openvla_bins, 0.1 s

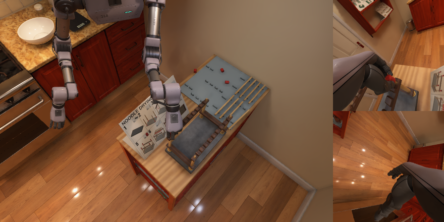R -669 42 1317, -56 18 81, 17 98 -10, 96, tips 15 -12 123, 26 105 124, 5 106 125, -16 106 122, -40 102 103. L 17 109 1038, 1 55 84, -5 -84 55, 13, tips 15 -32 124, 22 -60 125, 5 -60 125, -12 -43 56, -28 -40 51. Base. Camera 1204, 0 -51 -86

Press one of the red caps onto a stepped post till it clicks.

128 128 128 128 128 128 255 128 128 128 128 128 128 128 128 128 128 128 128 128 128 128 128 129 129 128 128 128 0 128 128 128 128 128 128 128 128 128 128 128 128 128 128 128 128 128 128
